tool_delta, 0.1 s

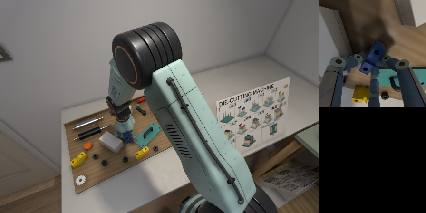R -160 689 422, 0 100 0, 94 0 34, 14, tips 0 -22 147, 7 9 143, -6 9 143. Base. Head -39 48. Camera 721, 0 74 67, 100 0 0

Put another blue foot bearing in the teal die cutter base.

R500500500500500500486t500515493i496492496m504491496 B500500500 E501500
